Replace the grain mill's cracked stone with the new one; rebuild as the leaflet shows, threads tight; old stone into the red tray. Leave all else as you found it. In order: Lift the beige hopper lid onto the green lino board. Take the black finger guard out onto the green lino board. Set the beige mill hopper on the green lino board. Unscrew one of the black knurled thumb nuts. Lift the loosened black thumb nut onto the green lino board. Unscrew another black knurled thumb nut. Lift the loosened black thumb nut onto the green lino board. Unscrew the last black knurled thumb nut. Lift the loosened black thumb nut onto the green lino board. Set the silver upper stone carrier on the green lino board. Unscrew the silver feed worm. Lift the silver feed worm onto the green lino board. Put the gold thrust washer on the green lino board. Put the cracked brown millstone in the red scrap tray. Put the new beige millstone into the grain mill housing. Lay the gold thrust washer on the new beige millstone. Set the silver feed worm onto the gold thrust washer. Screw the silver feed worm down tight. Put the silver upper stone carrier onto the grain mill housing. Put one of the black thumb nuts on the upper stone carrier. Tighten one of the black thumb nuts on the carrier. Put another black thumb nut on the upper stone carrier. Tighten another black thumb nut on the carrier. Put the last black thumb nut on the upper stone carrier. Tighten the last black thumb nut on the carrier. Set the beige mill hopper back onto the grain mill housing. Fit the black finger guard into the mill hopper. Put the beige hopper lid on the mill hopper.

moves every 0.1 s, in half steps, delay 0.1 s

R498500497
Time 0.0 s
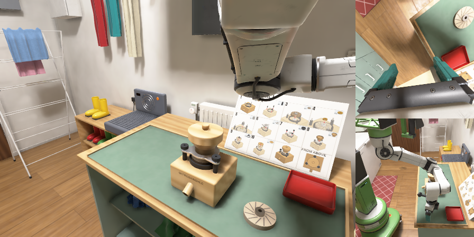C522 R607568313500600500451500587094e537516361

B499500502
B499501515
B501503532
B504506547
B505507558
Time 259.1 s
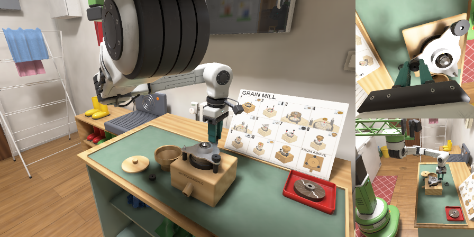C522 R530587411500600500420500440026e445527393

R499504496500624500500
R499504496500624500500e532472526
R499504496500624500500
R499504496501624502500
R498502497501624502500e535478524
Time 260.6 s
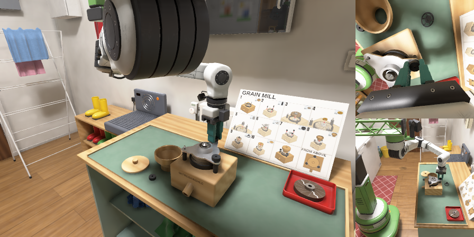C522 R530587411500600500589500546026e446509398

R502502499500618500500
R502502499500618500500e532512513
R502502499502606499500e529528508
R502502499500588500510
R502502499500556500500
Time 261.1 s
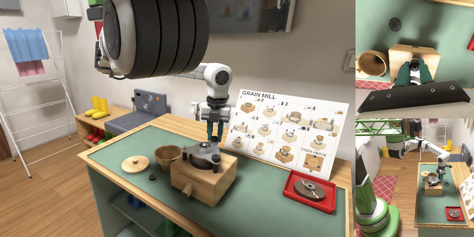C522 R530587411500600500586500449026e446510399

R502502499502524499500
R502502499502506499500
hold
hold
hold
R498500497500478500500
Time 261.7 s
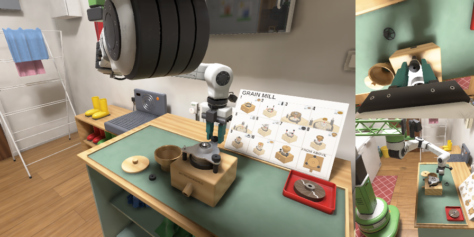C522 R531587411500600500576500435036e447509399

R498500497500448500500
R498500497500416500500
R498498497500394500500
R498500497502382499500e527542502
R499500498502378499500
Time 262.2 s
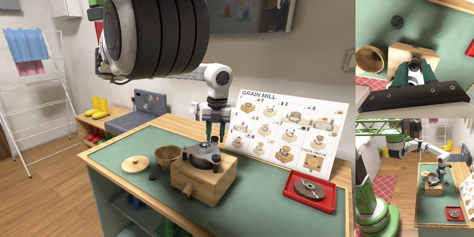C522 R530587410500600500600500495036e445515397

R499500498500378500500e530542503
R500500497500378500500
R499500498500378500500e530538503
R498500497500378500500
R499500498500378500500
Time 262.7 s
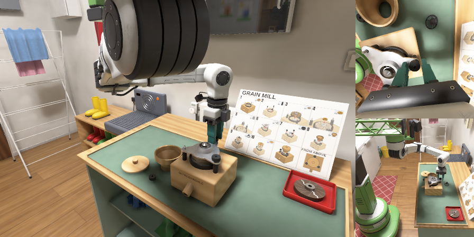C522 R530587411500600500548500587036e445524394

R500500497500378500500
R499500498500378500500
R498500497500378500500e535544496
R499500496500378500500
R499500498500378500500
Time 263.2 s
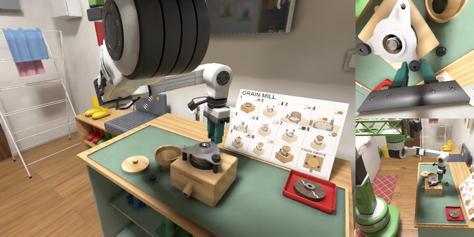C522 R530587410500600500443500582036e446535390

R499500498500378500500e541546494
R499500498500378500500
R500500497500378500500
R499500496500378500500e544546489
R498500497500380500500
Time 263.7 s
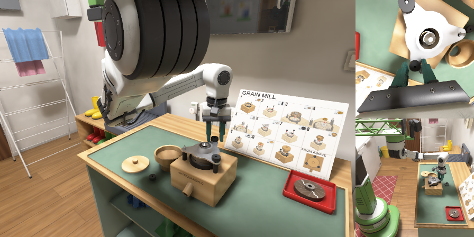C522 R531587411500600500401500485036e451548383

R499500498500380500500
R500502497500392500500e538522501
R500500497501410502483e518486521
R497498500501442502500e510476527
R497500500500476500500
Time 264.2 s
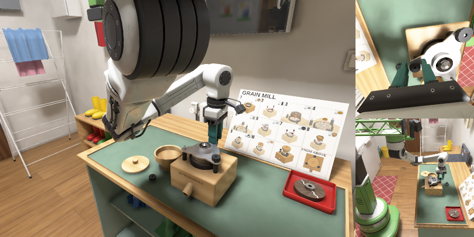C522 R531587411499600500454500411036e453551382

hold
hold
hold
hold
R500498497502522499500e510468530
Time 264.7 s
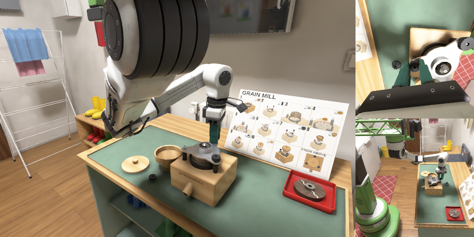C522 R530587411499600500459500409026e452551382

R500498497502552499500e496430551
R499500498500584500490e498422554
R499500498500606500500
R499500498500618500500e518452537
R499500498500622500500
